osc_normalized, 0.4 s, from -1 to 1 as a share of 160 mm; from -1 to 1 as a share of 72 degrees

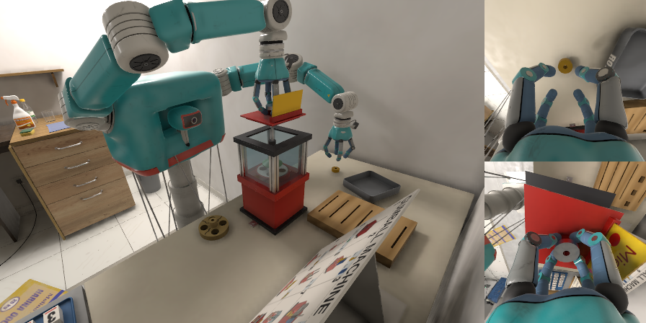R 458 23 339, -1 0 -100, 70 -71 0, 20, tips 0 -17 122, 18 0 122, 0 17 122, -16 0 122. L 548 383 78, 0 0 -100, 92 40 0, 44, tips 0 29 123, 28 0 123, 0 -28 123, -29 0 123. Base. Camera 760 -479 484, -57 69 -45, 79 61 -7

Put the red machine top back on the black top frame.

[-0.002, 0.005, -0.038, -0.004, -0.005, 0.026, 0.91, 0.000, 0.000, 0.000, -0.005, -0.006, -0.005, 0.000, 0.000, 0.000, 0.000, 0.000, 0.000, 0.000, 0.000, 0.000, 0.000, 0.000, 0.000, 0.31, 0.000, 0.000, 0.000, 0.000, 0.000, 0.000, 0.000, 0.000, 0.000, 0.000, 0.000, 0.000, 0.000, 0.000, 0.000]
